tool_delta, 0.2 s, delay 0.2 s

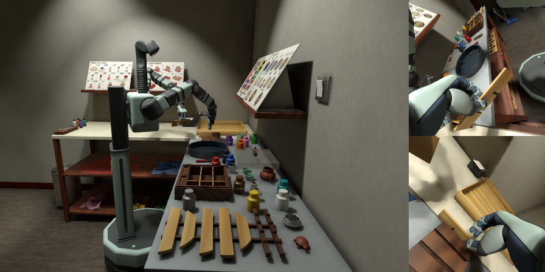R 46 393 1800, -1 100 1, 4 -1 100, 14, tips 13 26 104, 20 52 105, 5 53 105, -9 34 56. L -172 330 1770, -7 100 5, -57 -9 82, 0, tips 13 -33 104, 18 -47 104, 3 -46 102, -8 -34 56. Base. Camera 1282, 0 25 97, 100 -1 0

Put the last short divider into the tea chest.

R504516510500500500499t500501500i500500500m500500500r500500500 L500500500500500500499t501489496i499506498m500505497r501500500 B500500500
